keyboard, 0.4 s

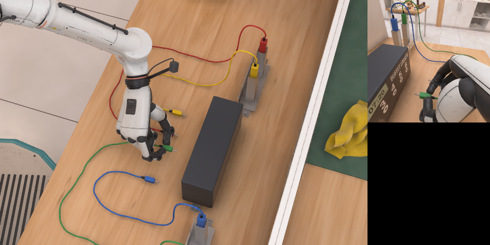R -82 1464 766, 45 87 -21, -43 1 -90, 0, tips 25 51 154, 26 80 157, 9 64 89, -15 61 79, -31 60 72. Base. Camera 2305, -2 86 50, 100 2 0

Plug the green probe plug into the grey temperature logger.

> d29 r2 s4 e1 thumb 1 9 -5 index 2 -7 -6
